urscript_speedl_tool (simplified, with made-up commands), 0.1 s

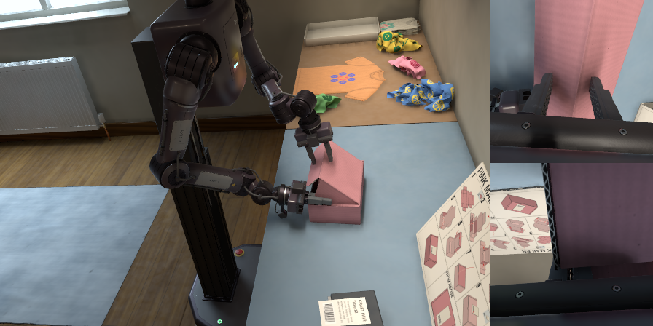R 113 933 1112, 97 13 -21, 21 1 98, 3. L 116 853 1227, 20 98 -4, 96 -20 -20, 44. Base. Camera 1022, -9 56 82, 99 16 0

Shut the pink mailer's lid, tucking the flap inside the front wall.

right: speedl(in_tool([0.002, 0.000, 0.006, 0.00, 0.00, 0.00]), a=5)
right: rq_move(255)
left: speedl(in_tool([0.001, 0.017, 0.019, -0.55, 0.01, 0.02]), a=5)
left: rq_move(185)
set_base([0.000, 0.000, 0.00])
